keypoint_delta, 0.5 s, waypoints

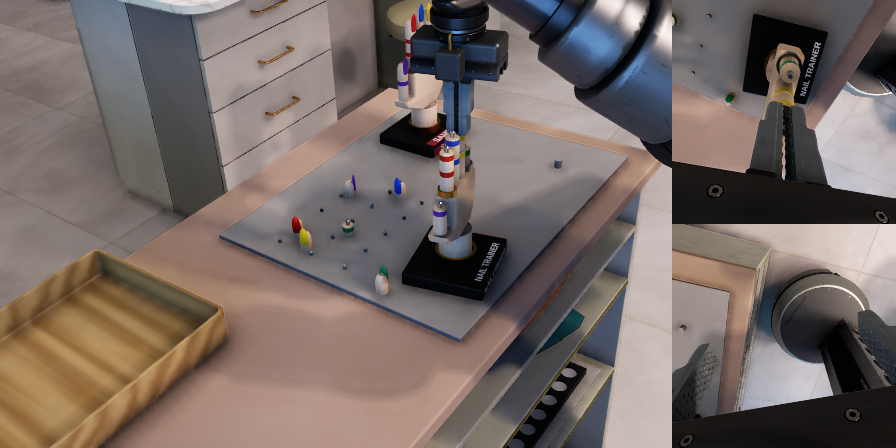R 551 448 1174, 0 100 0, 98 0 -21, 110. L 118 476 921, 0 100 0, 90 0 -43, 5. Camera 708, -5 56 83, 100 8 0

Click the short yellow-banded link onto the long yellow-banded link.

R499500500501501500501500502 L497516501496500501505500497
